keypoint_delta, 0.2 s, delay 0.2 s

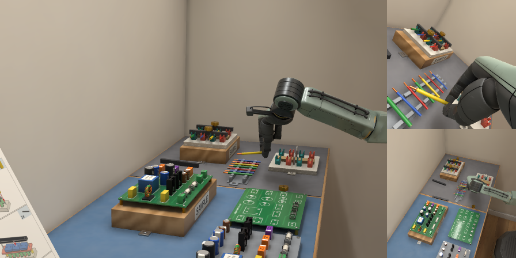R 223 385 1513, -3 98 22, -3 -22 98, 0, tips 19 46 148, 22 66 150, 8 53 76, -14 51 67. Base. Camera 1320, 0 21 98, 100 -2 0

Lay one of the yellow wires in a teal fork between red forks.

R554500565494501490480500496t502514495i502488496m500500500r500500501
